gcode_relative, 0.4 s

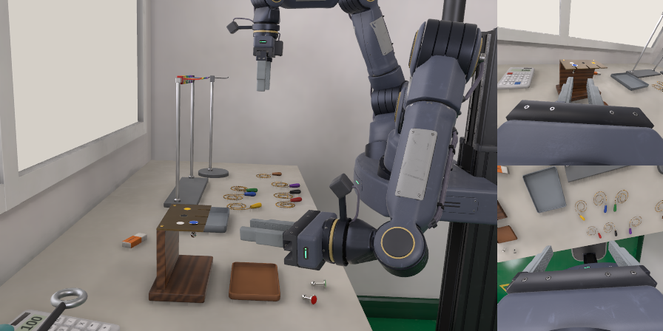R 438 80 333, 0 0 -100, 0 -100 0, 110. L 391 595 123, 95 -31 -7, -31 -95 6, 26. Camera 313 1283 366, 13 -97 -20, -99 -14 4

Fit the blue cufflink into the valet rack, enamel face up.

M2
